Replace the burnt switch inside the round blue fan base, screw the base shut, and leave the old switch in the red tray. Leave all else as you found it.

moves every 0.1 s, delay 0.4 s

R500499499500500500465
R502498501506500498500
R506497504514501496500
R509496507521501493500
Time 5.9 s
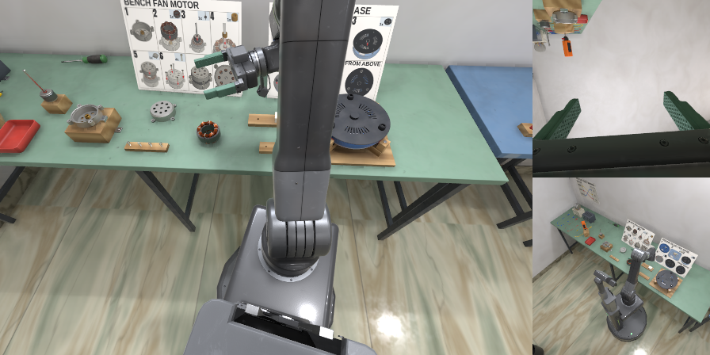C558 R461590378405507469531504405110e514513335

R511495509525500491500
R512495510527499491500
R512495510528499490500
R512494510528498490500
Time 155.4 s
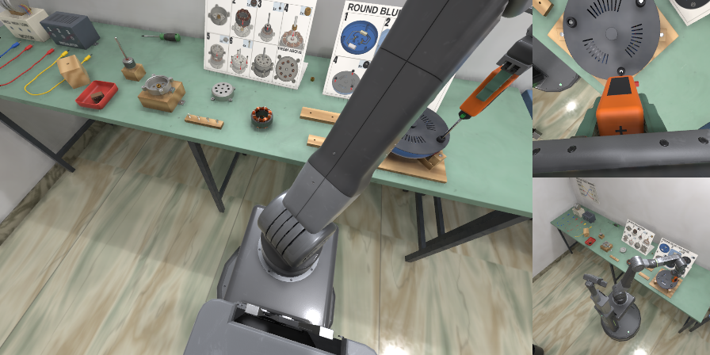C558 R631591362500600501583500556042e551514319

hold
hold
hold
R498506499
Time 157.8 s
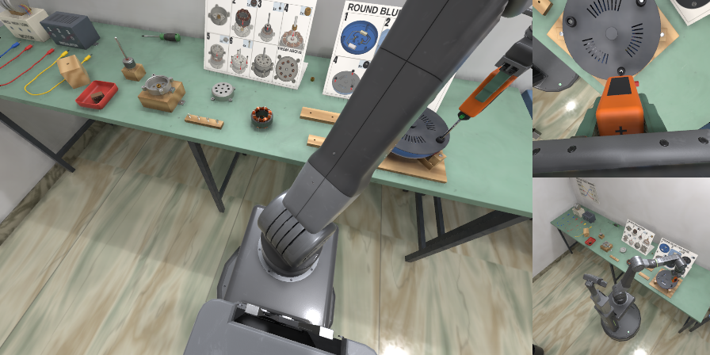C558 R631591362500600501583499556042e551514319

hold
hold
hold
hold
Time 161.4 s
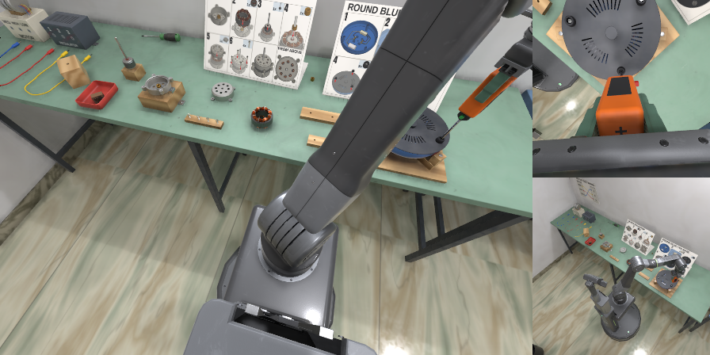C558 R631592362500600501583499556042e551514320

R499493500
R499483501
R498473504
R495473513
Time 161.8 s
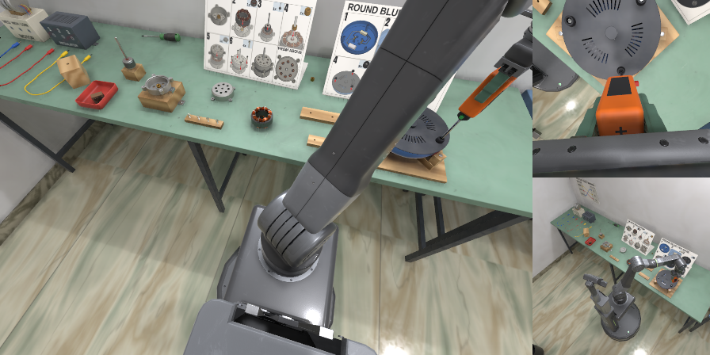C558 R631592362500600501583499556042e551514320

R490482530
R487491545
R485494552
R485495552500500499500
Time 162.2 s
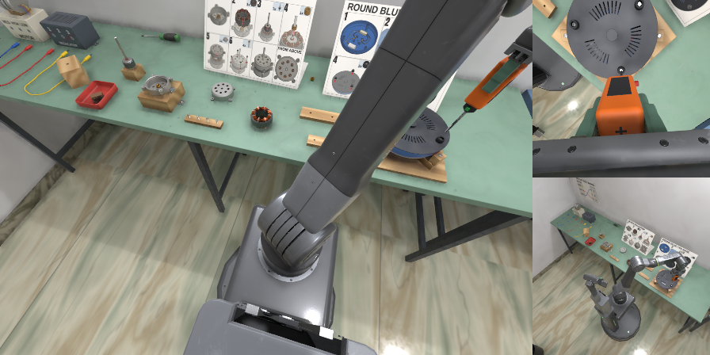C558 R630585363499600500583501555042e550514319

R485495551
R486498544
R490507528
R495513512
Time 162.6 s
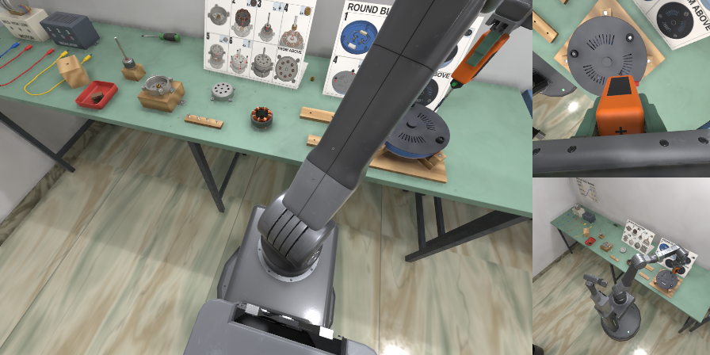C558 R626581383499600500583501555042e551517327

R498508503
hold
hold
R499503499
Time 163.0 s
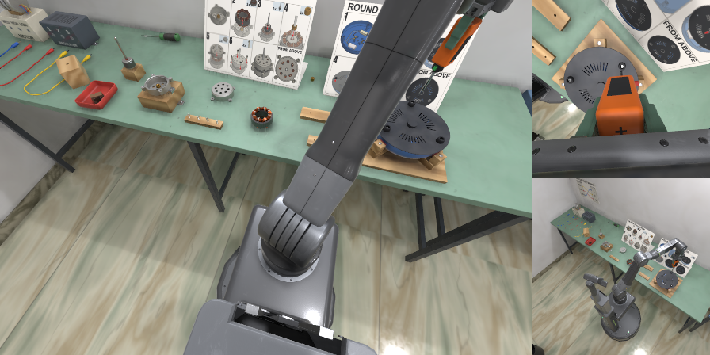C558 R622583399500600500583500555042e552522337

R500507499
R500508499
R499507499
R499506499
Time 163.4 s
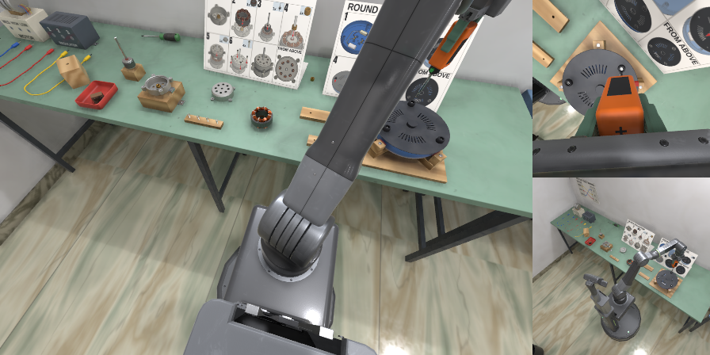C558 R622585400500600500583500555042e552522338

R498504499
R499503499
R499502499
R499501499
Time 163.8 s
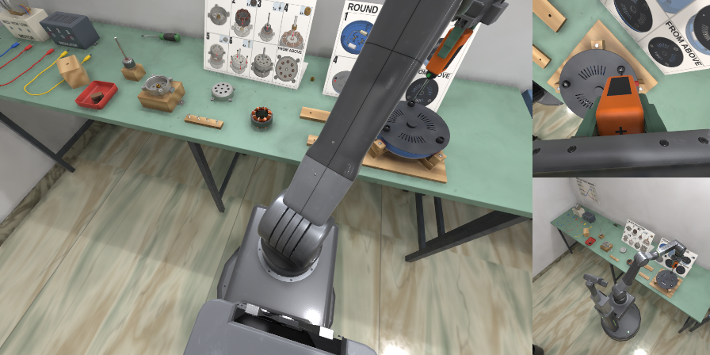C558 R622589400500600500583500555042e552522338

hold
hold
R499502499
R499504499
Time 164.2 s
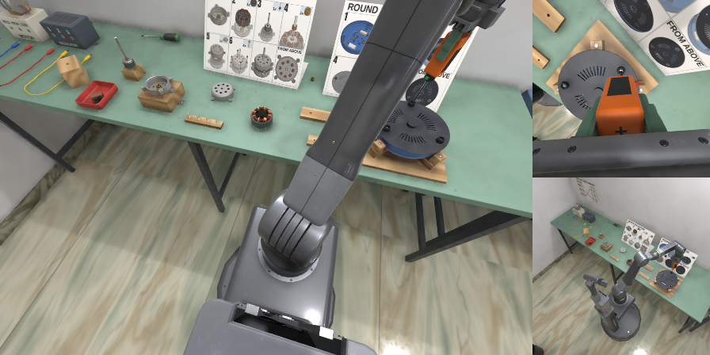C558 R622590400500600500583500555042e552523339

R499506499
hold
R499507499
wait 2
R499507500
hold
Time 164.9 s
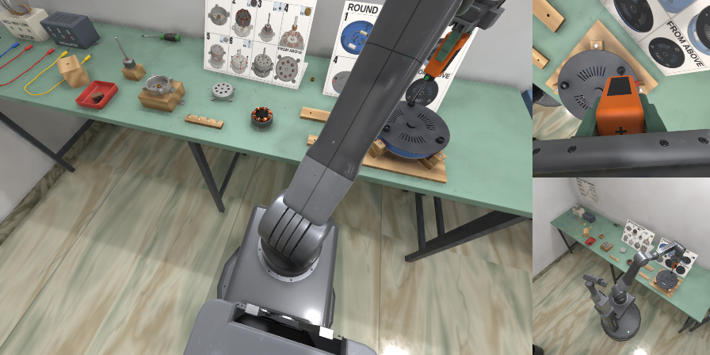C558 R622590400500600501583500555042e553523339

hold
hold
hold
hold
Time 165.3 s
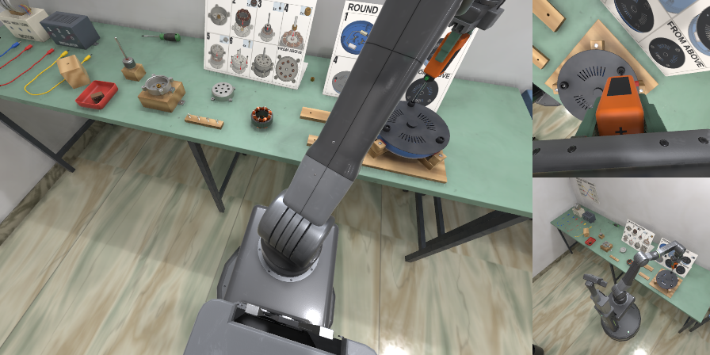C558 R622591400500600501583499556042e553523339

hold
hold
hold
hold
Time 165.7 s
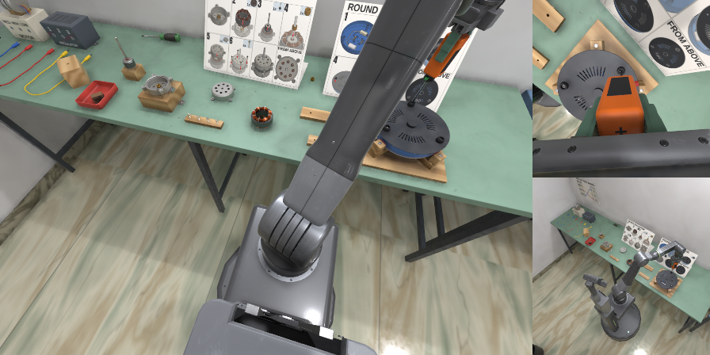C558 R622591400500600501583499556042e553523339

hold
R499507499
hold
hold
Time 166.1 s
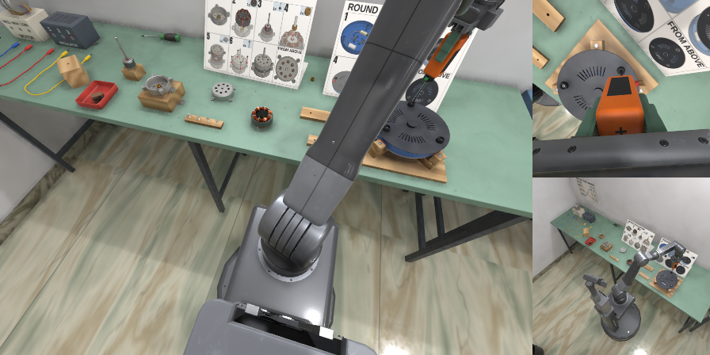C558 R622591400500600500583500556042e553523339

hold
hold
hold
hold
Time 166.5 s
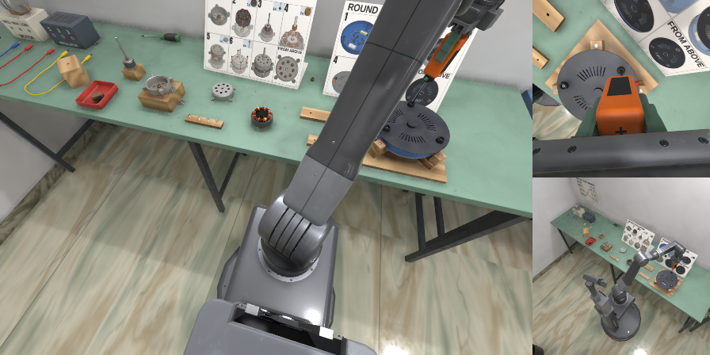C558 R622591400500600501583499556042e553523339

hold
hold
hold
hold
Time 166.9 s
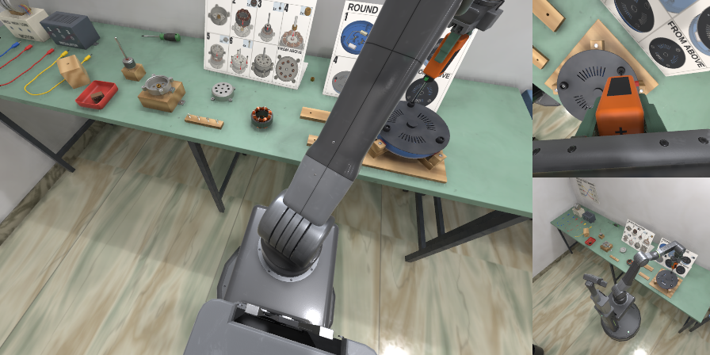C558 R622591400500600501583499556042e553523339

R499506500
hold
R499507500
hold
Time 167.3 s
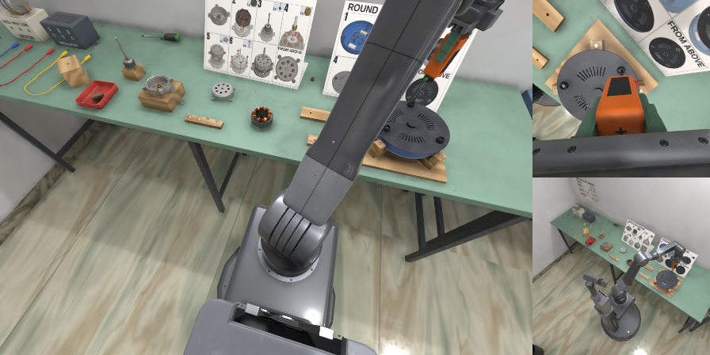C558 R622591400500600501583499555042e553523339

hold
hold
R499507499
hold
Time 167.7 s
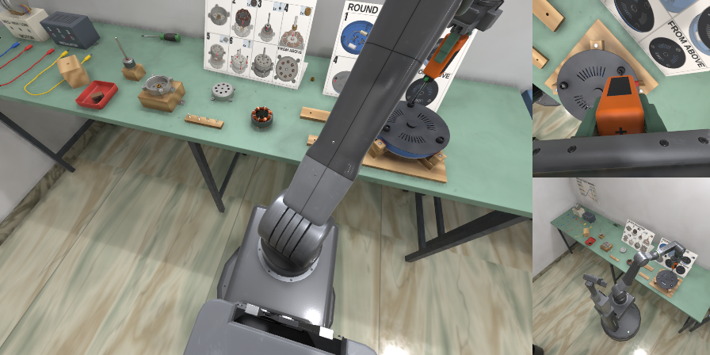C558 R622591400500600500583499556042e553523339

hold
R500508500
hold
hold
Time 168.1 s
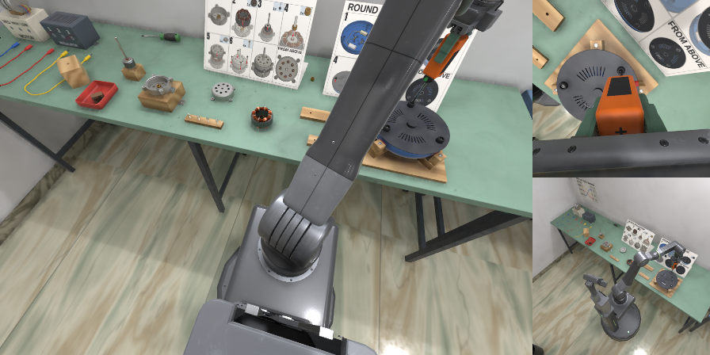C558 R622592400500600500583499556042e553523339

hold
hold
hold
hold
